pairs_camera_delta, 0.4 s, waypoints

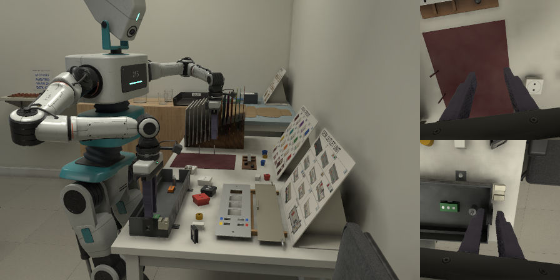R -176 210 1098, 0 97 26, -17 25 -95, 22. L 22 -23 1728, -1 97 26, -10 26 -96, 50. Base. Camera 579, 1 -97 -26

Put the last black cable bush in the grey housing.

R: position x=+72 y=-12 z=-15 rotation rx=-0.1 ry=+30.2 rz=+8.7 grip=+3 | L: position x=+0 y=+0 z=+0 | base forward=+0 left=+0 turn_left=+0.0
